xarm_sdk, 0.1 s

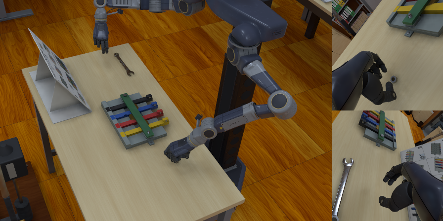R 444 -438 972, 0 0 -100, 36 93 0, 35, tips 14 22 124, 24 71 125, 7 71 126, -10 40 66, -22 39 59. L 407 312 876, 0 0 -100, -91 41 0, 14, tips 17 -26 105, 17 -67 106, 6 -44 73, -10 -41 65, -21 -39 59. Base. Camera 1056 1321 2307, -36 -63 -69, -89 45 5
right.set_servo_cartesian([443.8, -438.2, 972.4, 179.9, 0.0, 159.0])
right.set_gripper_position(307)
right.move_thumb(14.5, 21.6, 124.2)
right.move_index(23.8, 71.2, 125.0)
right.move_middle(6.8, 71.3, 125.6)
right.move_ring(-9.6, 40.2, 66.2)
right.move_little(-21.6, 38.8, 59.3)
left.set_servo_cartesian([406.5, 312.2, 875.5, -180.0, -0.1, -113.9])
left.set_gripper_position(126)
left.move_thumb(17.1, -26.4, 105.3)
left.move_index(17.4, -67.4, 106.3)
left.move_middle(6.3, -43.8, 73.2)
left.move_ring(-9.6, -40.5, 64.9)
left.move_little(-21.4, -39.3, 58.9)
base.move(0.0, 0.0, 0.0)

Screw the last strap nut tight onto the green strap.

right.set_servo_cartesian([443.6, -438.2, 972.4, 179.9, 0.0, 159.0])
right.move_thumb(14.6, 21.1, 124.2)
right.move_index(24.0, 70.5, 125.0)
right.move_ring(-9.6, 40.2, 66.3)
right.move_little(-21.1, 39.7, 58.7)
left.set_servo_cartesian([406.1, 312.0, 853.0, -180.0, -0.1, -113.9])
left.set_gripper_position(108)
left.move_thumb(17.1, -25.4, 106.3)
left.move_index(17.4, -66.4, 107.3)
left.move_middle(6.3, -43.8, 74.2)
left.move_ring(-9.6, -40.5, 65.9)
left.move_little(-21.4, -39.3, 59.9)
base.move(-0.2, 0.1, 0.0)
